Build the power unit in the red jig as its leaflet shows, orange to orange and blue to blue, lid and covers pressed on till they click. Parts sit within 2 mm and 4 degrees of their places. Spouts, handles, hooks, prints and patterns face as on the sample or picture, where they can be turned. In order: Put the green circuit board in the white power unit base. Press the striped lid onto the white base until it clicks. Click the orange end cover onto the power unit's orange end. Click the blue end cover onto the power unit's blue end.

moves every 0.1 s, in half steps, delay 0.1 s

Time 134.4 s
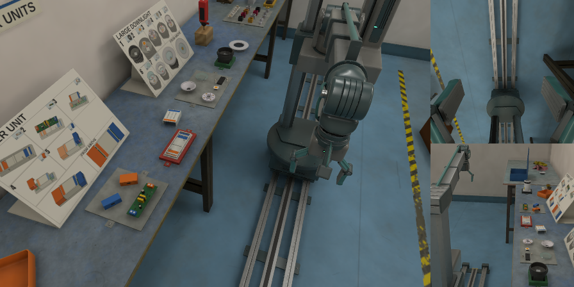C546 R561637355500600500406500534096e569586377

hold
B504500500
B515500500
B530500500
B544499500
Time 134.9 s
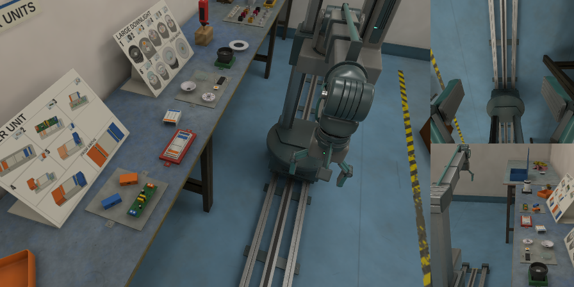C546 R560636351500600500406500534096e569586375

B553499499
B558500499
B559500500
B555499500
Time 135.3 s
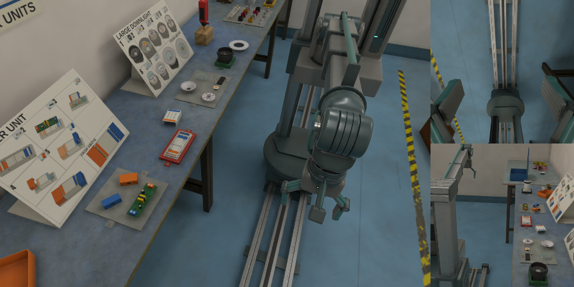C546 R551637329500600500406500534096e561586355

B547499500
B535500500
B521500500
hold
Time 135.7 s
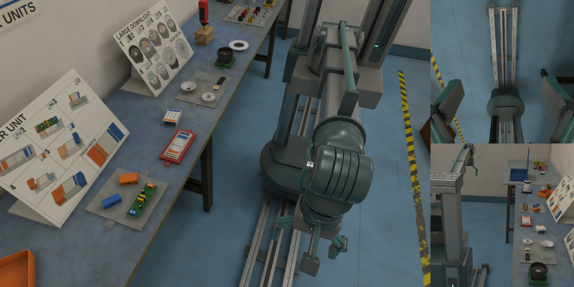C546 R545637311500600500406500534096e553586335

hold
hold
hold
hold
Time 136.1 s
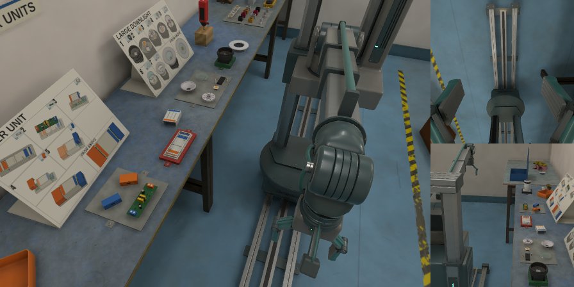C546 R545637311500600500406500534096e553586334

hold
R489500507500500500460
R474500517500500500460
R448500534500500500460
R424500552500500500460
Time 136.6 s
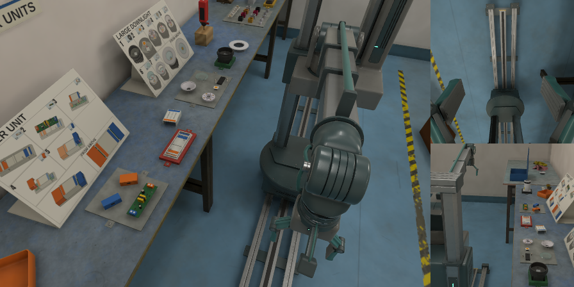C546 R543637312500600500406500534092e551586334

R401500566500500500460
R387500577500500500470
R381500581
R379500583
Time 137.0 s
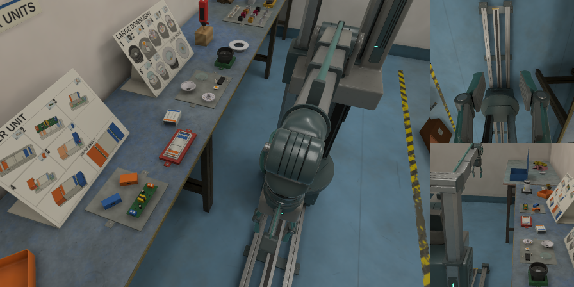C546 R528637321500600500406500534038e539586343

R379502583
R378504580
R380516581
R382530579
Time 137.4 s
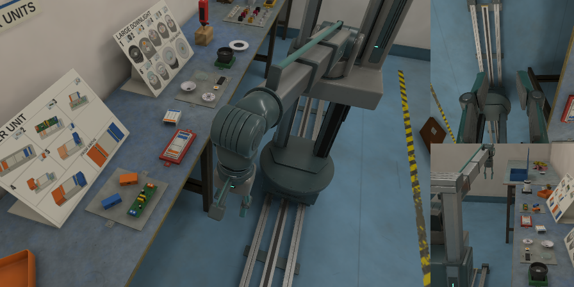C546 R508637335500600500406500534037e521586356

R387550577
R390562573
R393572572
R395574571500502500500
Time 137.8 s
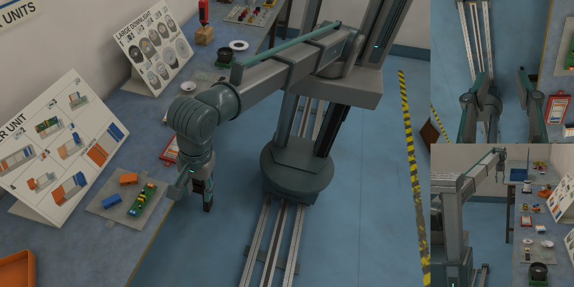C546 R489644348500600500406500534037e504592367

R395576571
R398576569
R396576569
R398576569
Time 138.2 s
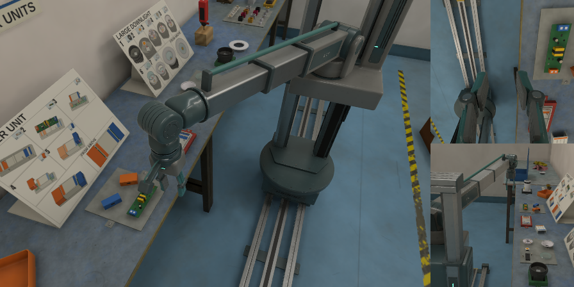C546 R471657360501600500406501535037e488603378

R398574569
R405570565
R424554550
R447538536
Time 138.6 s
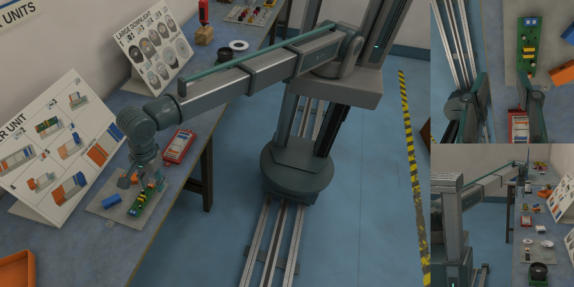C546 R454669371501600500406501535037e473614387

R471520520
R486510511
hold
hold
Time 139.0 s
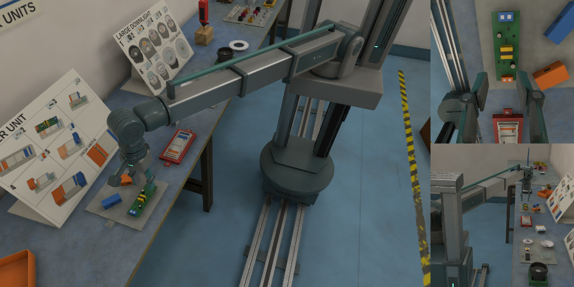C546 R448674376501600500406501535037e467619392

hold
R494506492
R489512482
R483528474
R481540473
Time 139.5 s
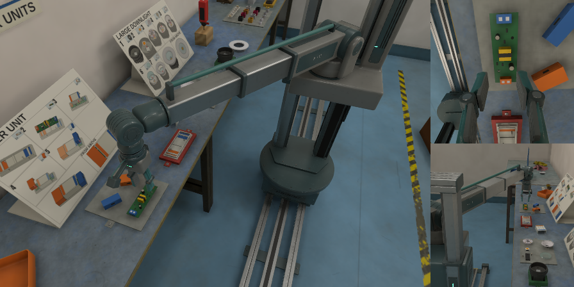C546 R447675375500600500406500535037e466619391

R487550481
R493552489
R497546495
R501532498
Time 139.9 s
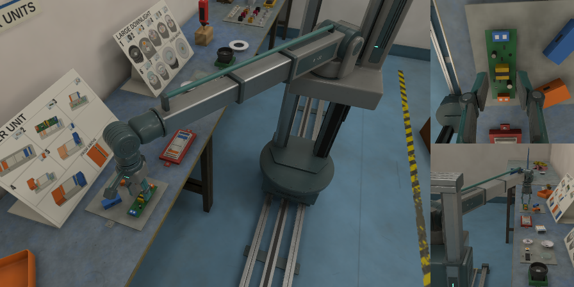C546 R444682371500600500406500535037e463626387

R500518500
hold
hold
R500500500500500500477
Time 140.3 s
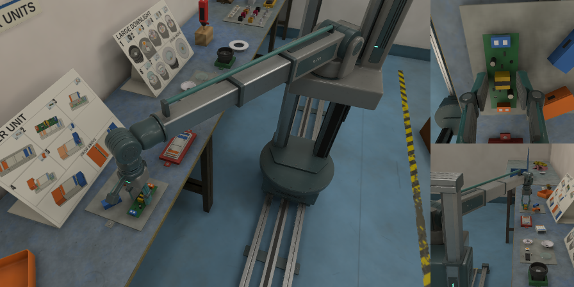C546 R444686371500600500406500535037e463630387

R500500500
hold
hold
hold
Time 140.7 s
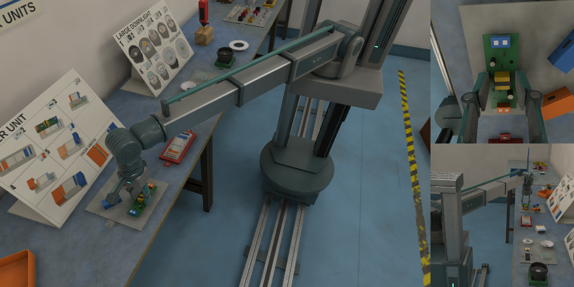C546 R444686371500600500406500535030e463630387

hold
hold
R500500500500500500494
hold
hold
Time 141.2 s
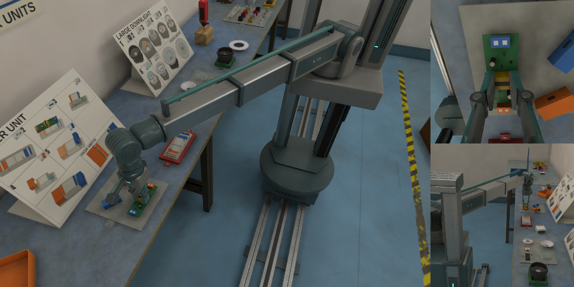C546 R444686371500600500406500535018e463630387

hold
hold
R500488500
R500472500
R503454505500508500500
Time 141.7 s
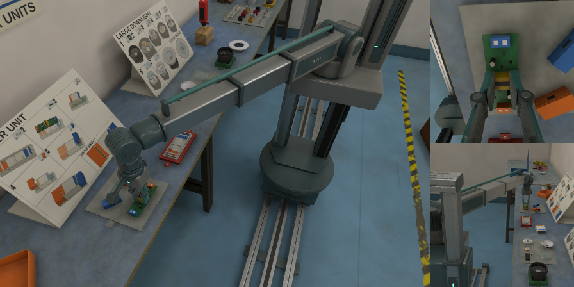C546 R444686371500600500406500535018e463629387

R505446512500520500500
R511456526500544500500
R515474540500566500500
R518488551500584500500
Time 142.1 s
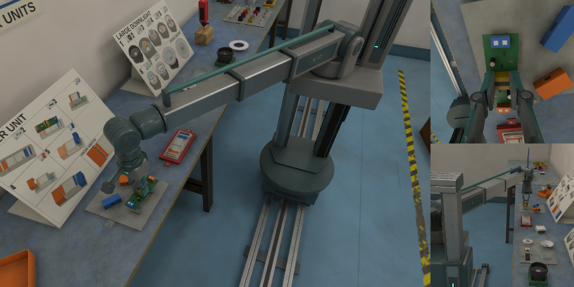C546 R445678374500600500413500548018e464623389

R522494559500596500500
R523498563500604500500
R524500566502606501500
R525500564502608501500
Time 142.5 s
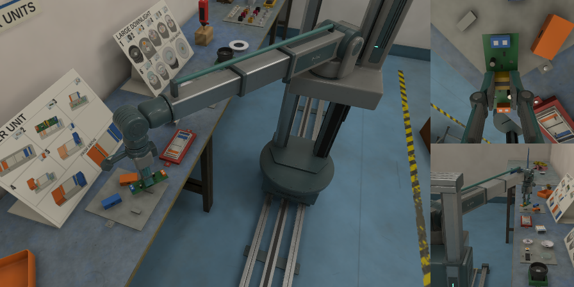C546 R449677383500600500451500587018e468621398

R525500564500608500500
R525500564500608500500
R522500565500608500500
R523500563501608498500
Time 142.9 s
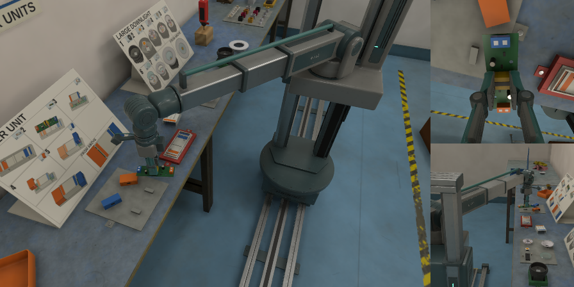C546 R453677394500600500510500599018e473622407

R525502564500608500500
R525502564500608500500
R524502566500608500500
R525502564500608500500
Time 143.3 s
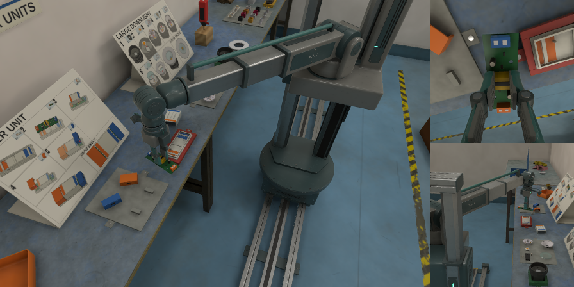C546 R457677405500600500566500575018e477622417

R525502564500608500500
R525502564500608500500
R523502563500606500500
R522502559500600500500
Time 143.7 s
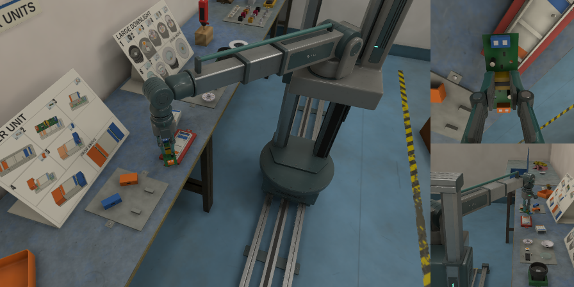C546 R461678415500600500597500522018e482622428

R521502554500592500500
R516500543500572500500
R510500530501550498500
R506500514502528499500
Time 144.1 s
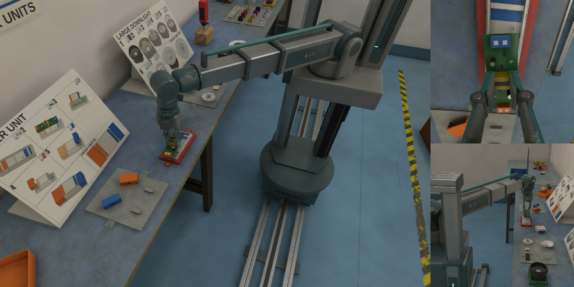C546 R464678424500600500596500473018e486623436

hold
R501500502500504500500
hold
hold
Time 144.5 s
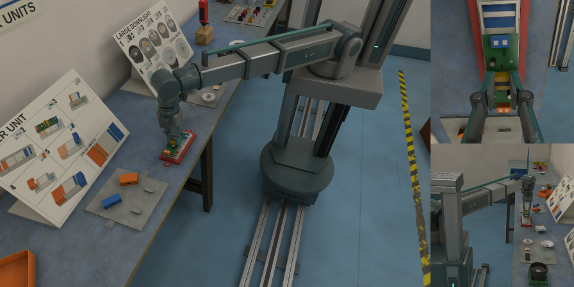C546 R465678425500600500594500465018e486623438

hold
R503500509
R507504519
R511512533
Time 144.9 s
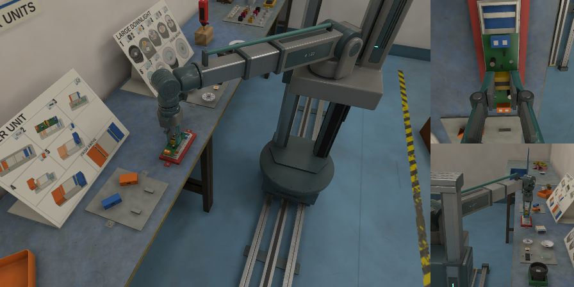C546 R465678426500600500594500465018e486623438

R513522539
R511526533
R506526521
R502522507
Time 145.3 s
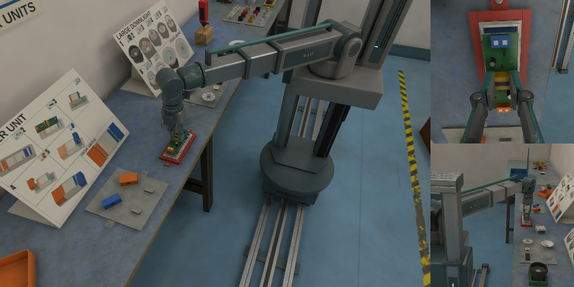C546 R467681432500600500594500465018e488625443

R501520502
R500516500
R500514500
R500510500
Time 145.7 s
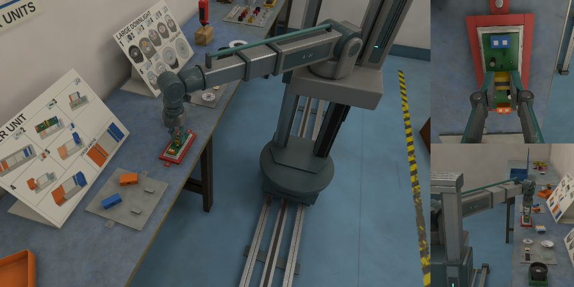C546 R467685432500600500594500465018e489628444

R500508500
hold
hold
hold
R500500500500500500513
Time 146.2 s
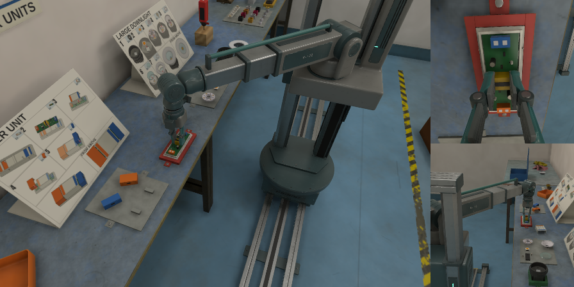C546 R467686432500600500594500465018e489629444

hold
hold
hold
hold
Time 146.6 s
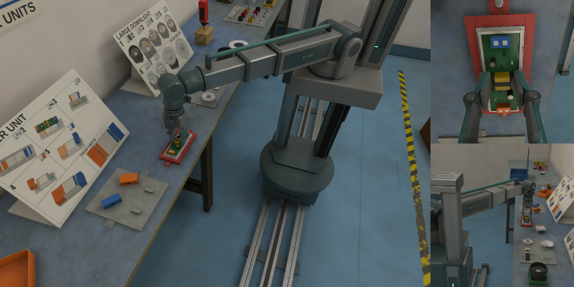C546 R467686432500600500594500465031e489629444

hold
R500488500
R499472502
R497458511
R493450529500496500539
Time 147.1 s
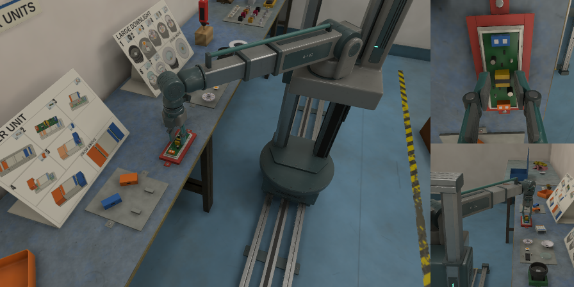C546 R467683432500600500594500465031e489628444

R486462559500492500500
R479478590500490500500
R472494615500488500500
R467504630500486500500
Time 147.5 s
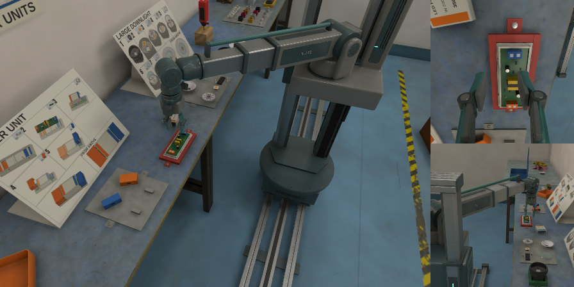C546 R464678443500600500595500469047e487622451

R468510633500484500500
R471512623502484501500
R477512597502488501500
R484510568502492501500
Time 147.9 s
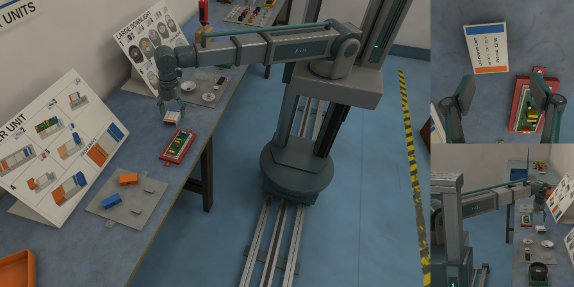C546 R459679464500600500597500478070e483623470

R491506537
hold
R498500506
hold
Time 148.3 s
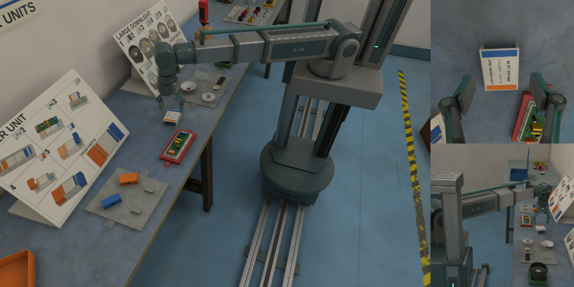C546 R458680470500600500598500480070e482624477

hold
hold
R497508497500500500497
R495520494
R495536494
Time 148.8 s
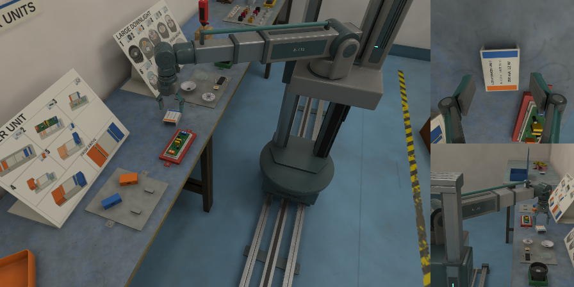C546 R457680470500600500598500480070e481624477

R497548497
R500548500
R500538500
R500522500
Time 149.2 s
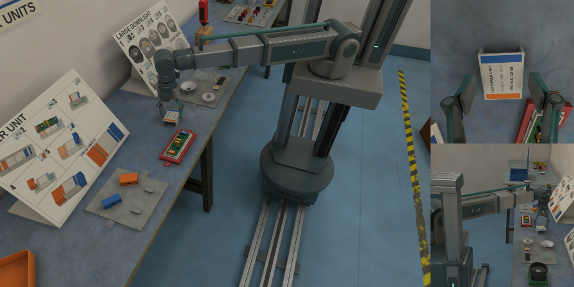C546 R457687470500600500598500480067e481630476

R500510500
hold
R500500500500500500472
hold
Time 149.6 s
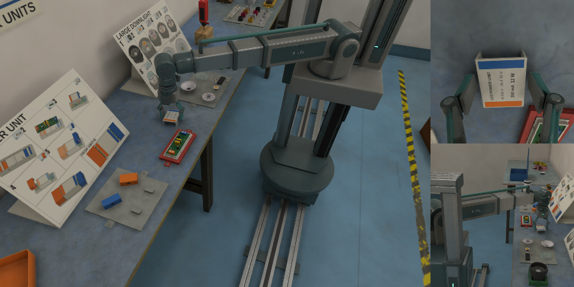C546 R457690470500600500598500480067e481633476

hold
hold
hold
hold
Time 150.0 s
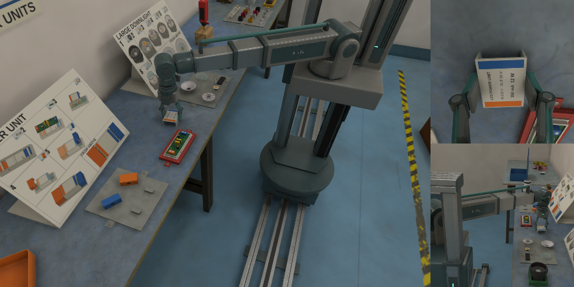C546 R457690470500600500598500480055e481633476

hold
hold
R500488500
R500472500
R501448496
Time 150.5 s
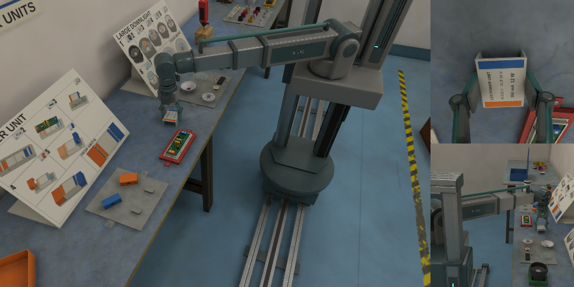C546 R457689470500600500598500480054e481632476

R503432489
R510438467500504500500
R516454440500506500500
R525476409500512500500
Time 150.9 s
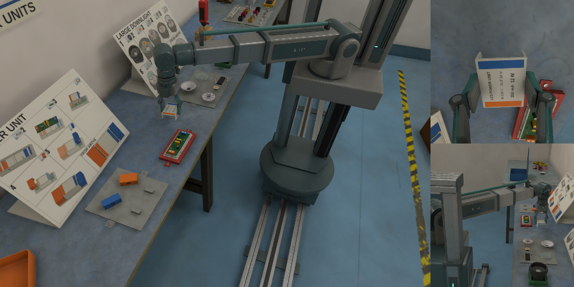C546 R458679467500600500598500479054e481624475

R530488386500514500500
R537496371500516500500
R537500369498516499500
R533502385498514499500
